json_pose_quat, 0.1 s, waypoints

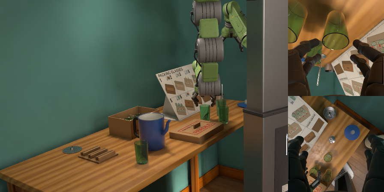R 490 -292 374, 35 -23 -91, -55 -84 -1, 126, tips 18 -74 147, 18 74 147, -18 74 147, -18 -74 147. L 419 -47 108, 34 -33 -88, 70 72 0, 67, tips 19 41 146, 18 -42 147, -18 -41 147, -18 41 147. Base. Camera -1169 1215 640, 85 -47 -23, -50 -87 -7
{"right": {"position": [0.490, -0.292, 0.374], "rotation": [0.059, 0.936, -0.281, 0.206], "gripper": 0.126, "thumb": [0.018, -0.074, 0.147], "index": [0.018, 0.074, 0.147], "middle": [-0.018, 0.074, 0.147], "ring": [-0.018, -0.074, 0.147]}, "left": {"position": [0.419, -0.047, 0.108], "rotation": [0.225, 0.366, 0.899, -0.090], "gripper": 0.067, "thumb": [0.019, 0.041, 0.146], "index": [0.018, -0.042, 0.147], "middle": [-0.018, -0.041, 0.147], "ring": [-0.018, 0.041, 0.147]}, "base": [0.000, 0.000, 0.000]}

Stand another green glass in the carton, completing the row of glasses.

{"right": {"rotation": [0.057, 0.937, -0.278, 0.206]}, "left": {"position": [0.420, -0.047, 0.100], "rotation": [0.223, 0.365, 0.899, -0.092], "gripper": 0.068, "thumb": [0.019, 0.042, 0.146], "middle": [-0.018, -0.042, 0.147], "ring": [-0.018, 0.042, 0.147]}}
